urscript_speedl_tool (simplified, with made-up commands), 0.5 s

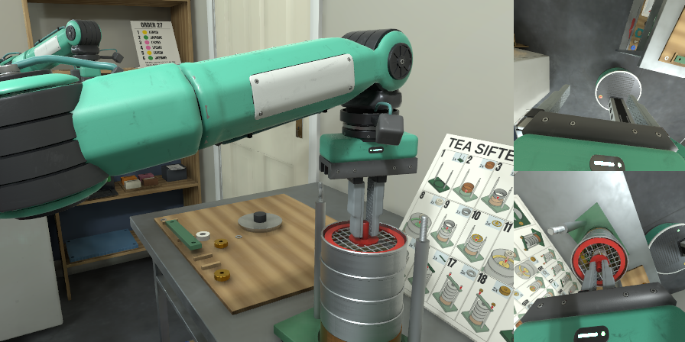R 136 219 525, 1 100 0, -99 1 -16, 11. L -475 144 1245, 0 100 0, 51 0 -86, 110. Base. Camera 419, -1 26 97, 100 2 0

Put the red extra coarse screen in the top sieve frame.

right: speedl(in_tool([0.000, 0.000, 0.025, 0.00, 0.00, 0.00]), a=5)
right: rq_move(255)
left: speedl(in_tool([0.000, 0.000, 0.000, 0.00, 0.00, 0.00]), a=5)
left: rq_move(0)
set_base([0.000, 0.000, 0.000])
